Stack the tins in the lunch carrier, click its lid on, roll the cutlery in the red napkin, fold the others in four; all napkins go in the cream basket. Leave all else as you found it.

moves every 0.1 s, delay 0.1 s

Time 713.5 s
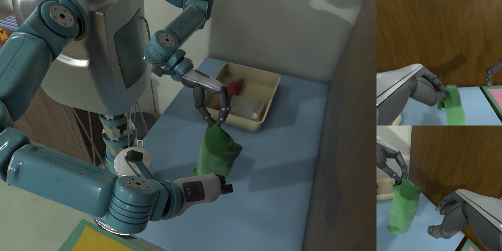C544 R506636340511586550598482510042t515518625i521575625m504575625e412586335 L514625382515583447402518499000t515459623i520444625m505445624e505589476

L500512505501499501500e500513504
L500515507502499501500e500511503
L500517507502499501500e499514504
L500518508503499501500e499518506
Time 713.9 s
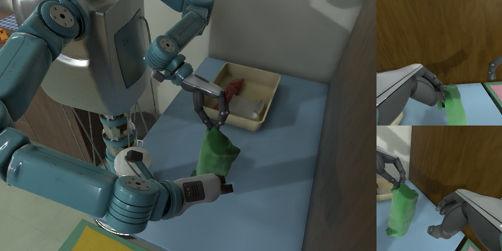C544 R506636340511586550598482510042t515518625i521575625m504575625e412586335 L513632384514585449401516499000t516459623i520444625m505445624e505595478

L501517510503499501500e500515506
L502517512503500501500
L503516513503500500500
L503516515504499500500e503513511
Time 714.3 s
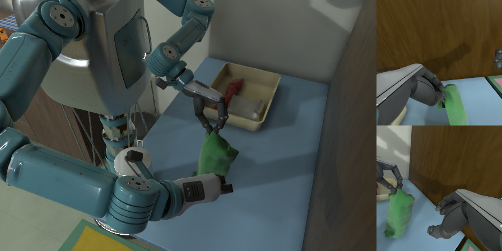C544 R506636340511586550598482510042t515518625i521575625m504575625e412586335 L514639389514587453401515499000t516459623i520444625m505445624e506600481

L504515517504499501500e502517512
L505515518504499501500
L505515518504500500500
L504516518504500500500
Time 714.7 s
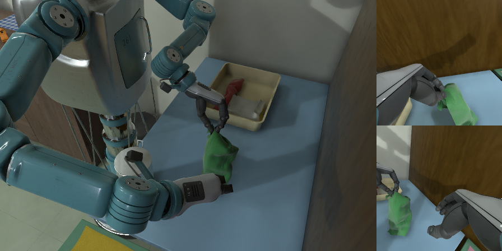C544 R506636340511586550598482510042t515518625i521575625m504575625e412586335 L516645396514589457401514499000t516459623i520444625m505445624e506605485

L505515518504499501500e503512514
L505515517504499501500e500516514
L505515517504500500500
L505515518504500500500
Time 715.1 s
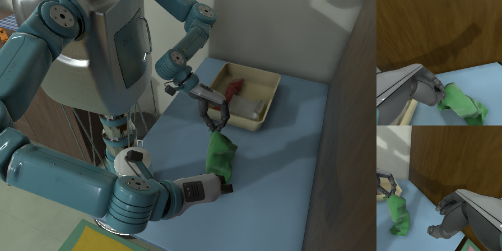C544 R506636340511586550598482510042t515518625i521575625m504575625e412586335 L518652405513592463401514499000t516459623i520444625m505445624e508611492

L504515518503499501500
L504515517503499501500e500511514
L505515517504500500500e498514514
L504515516504500500500e498512513
